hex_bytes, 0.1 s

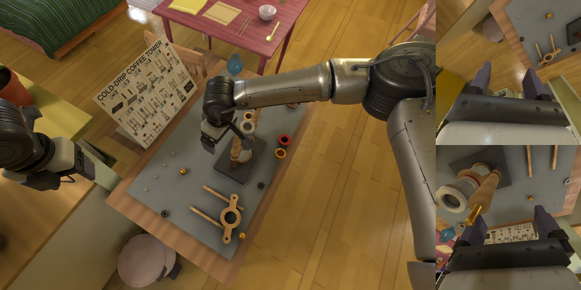R 5 554 307, 0 100 -1, -59 0 -80, 90. L -301 422 143, 0 100 0, 96 0 28, 61. Base. Head -15 63. Camera 837, 0 89 45, 100 0 0

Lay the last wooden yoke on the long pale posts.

7CB8C28B27FF8096010B58008008008008008005A1800800800800800
